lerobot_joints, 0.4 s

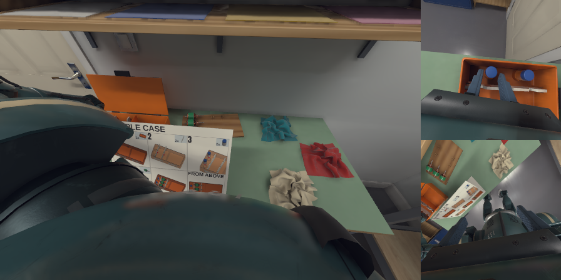R joints 159 4 -106 72 -22 105 -113, 287 24 602, 0 0 -100, 0 -100 0, 110. L joints 79 97 -123 68 71 -50 101, 163 797 57, -20 48 -86, 93 37 -1, 33. Torso joints 470. Base. Head 35 50. Camera 92 44 573, 53 37 -77, 58 -82 0
{"right_j1.pos": 158.7, "right_j2.pos": 4.4, "right_j3.pos": -105.8, "right_j4.pos": 71.6, "right_j5.pos": -22.5, "right_j6.pos": 105.4, "right_j7.pos": -113.3, "right_grip.pos": 100, "left_j1.pos": 79.1, "left_j2.pos": 97.1, "left_j3.pos": -122.8, "left_j4.pos": 67.8, "left_j5.pos": 70.7, "left_j6.pos": -49.9, "left_j7.pos": 100.7, "left_grip.pos": 30, "t1.pos": 469.7, "forward.pos": 0.0, "left.pos": 0.0, "turn_left.pos": 0.0, "pan.pos": 35.1, "tilt.pos": 50.0}

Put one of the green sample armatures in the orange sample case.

{"right_j1.pos": 158.7, "right_j2.pos": 4.4, "right_j3.pos": -105.8, "right_j4.pos": 71.6, "right_j5.pos": -22.5, "right_j6.pos": 105.4, "right_j7.pos": -113.3, "right_grip.pos": 100, "left_j1.pos": 80.3, "left_j2.pos": 101.0, "left_j3.pos": -116.7, "left_j4.pos": 72.1, "left_j5.pos": 67.1, "left_j6.pos": -56.1, "left_j7.pos": 99.1, "left_grip.pos": 30, "t1.pos": 469.7, "forward.pos": -0.1, "left.pos": 0.0, "turn_left.pos": 0.0, "pan.pos": 34.9, "tilt.pos": 50.0}
